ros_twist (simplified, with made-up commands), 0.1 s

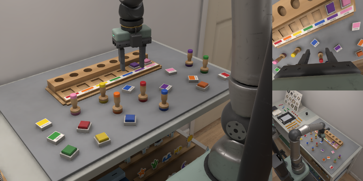R 430 35 966, 0 0 -100, -31 -95 0, 54. Camera -229 556 1371, 67 -54 -51, -64 -77 -1

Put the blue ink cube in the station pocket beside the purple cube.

twist: {linear: {x: -0.169, y: 0.149, z: 0.004}, angular: {x: 0.00, y: 0.01, z: -0.39}}
gripper: {position: 0.054}
